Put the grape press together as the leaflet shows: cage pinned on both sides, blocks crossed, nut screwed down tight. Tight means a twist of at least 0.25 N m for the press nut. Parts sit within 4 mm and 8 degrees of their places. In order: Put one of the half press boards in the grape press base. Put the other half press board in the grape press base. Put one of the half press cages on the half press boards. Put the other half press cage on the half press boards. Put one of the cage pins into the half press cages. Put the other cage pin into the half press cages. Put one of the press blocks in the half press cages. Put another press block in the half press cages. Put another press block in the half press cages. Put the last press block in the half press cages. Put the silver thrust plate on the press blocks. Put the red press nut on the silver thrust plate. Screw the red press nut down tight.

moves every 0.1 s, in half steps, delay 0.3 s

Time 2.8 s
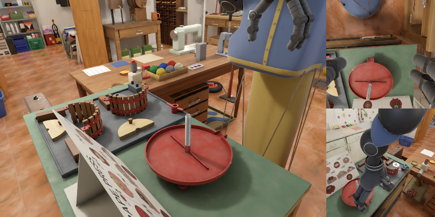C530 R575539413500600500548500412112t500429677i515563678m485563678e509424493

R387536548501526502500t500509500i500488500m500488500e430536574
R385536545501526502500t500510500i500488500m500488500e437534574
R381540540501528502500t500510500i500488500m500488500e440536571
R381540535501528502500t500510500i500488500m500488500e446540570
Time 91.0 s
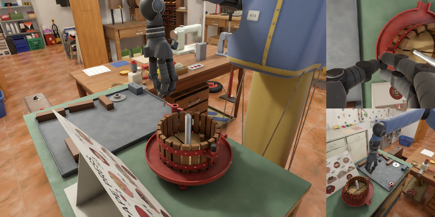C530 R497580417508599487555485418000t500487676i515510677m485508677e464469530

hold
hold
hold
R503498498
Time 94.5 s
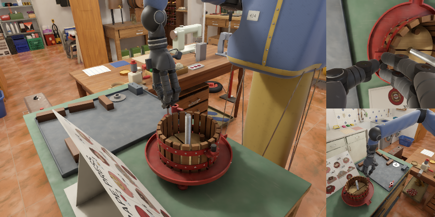C530 R499587412510599487551484415000t500487676i515510677m485508677e463475525

R503510500
R503506500
R503504500
hold
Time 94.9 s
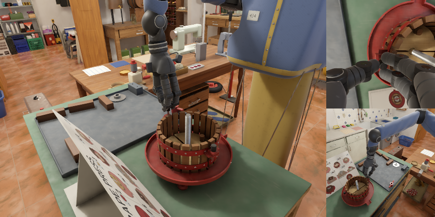C530 R499590412510599487551484415000t500487676i515510677m485508677e463477524

R502500499
hold
hold
hold
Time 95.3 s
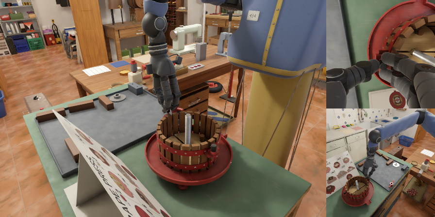C530 R499591412510599487551484415000t500487676i515510677m485508677e462478524

Rt500497499i500503499m500494497
hold
Rt500497499m500495498
Rt500497500i500503500m500497499
Rt500496500m500498499
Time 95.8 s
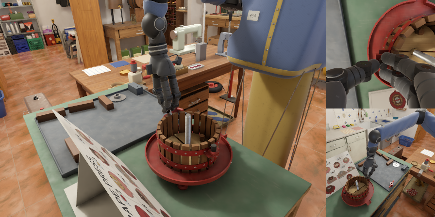C530 R499591412510599487551483415000t500486676i515510677m485508677e462478524

Rt500496501i500503500m500497499
Ri500503500m500497499
Rt500498501i500504501m500498499
Ri500505501
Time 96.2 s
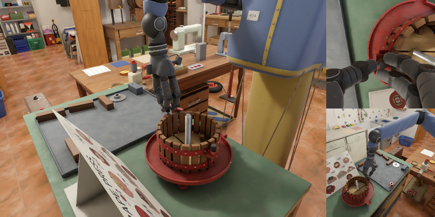C530 R499591412510599487551484415004t500482675i515515677m485502674e462478524

Ri500505501
Rt500499500
hold
R504496499e502496499
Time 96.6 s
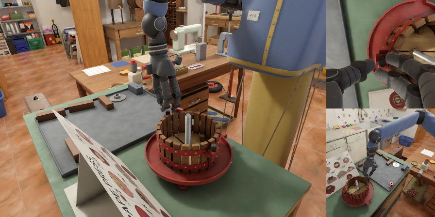C530 R499591412510599487551484415008t500479676i515519677m485500673e462478524

R504484499
R504472499
R503458500
R503454500
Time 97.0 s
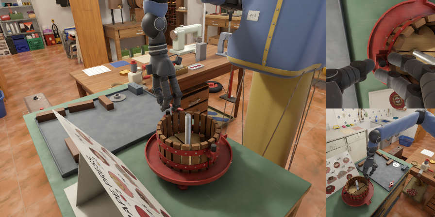C530 R499591412510599487551484415010t500478676i515522678m485500673e462477524

R503466500
hold
hold
R503498498
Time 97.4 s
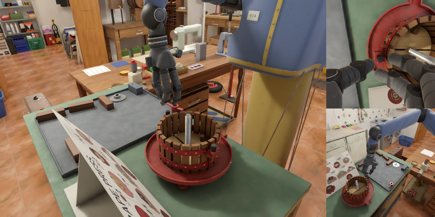C530 R499584412510599487551483415010t500478676i515522678m485500673e463473526

hold
hold
Rt500503501i500504500m500503500
Ri500506502m500504501
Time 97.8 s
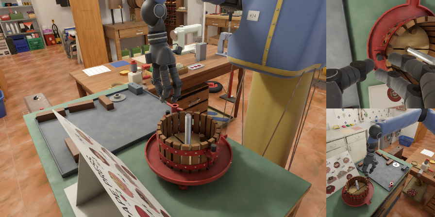C530 R499583412510599487551484415010t500478676i515522678m485500673e464472526

Rt500503501i500506502m500506503
Rt500505500i500506502m500506503
R503498500t500505499i500506501m500505502
Rt500506498i500506501m500504501
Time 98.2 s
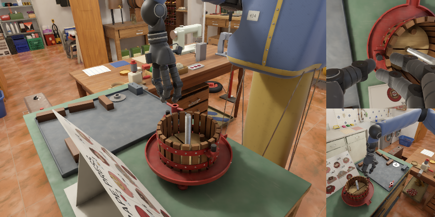C530 R499583412510599487551484415011t500480677i515526679m485502674e464472526

Rt500506498i500506501m500504501
Ri500506501m500504501
Ri500506501m500504501
Rt500501500i500505500m500504501
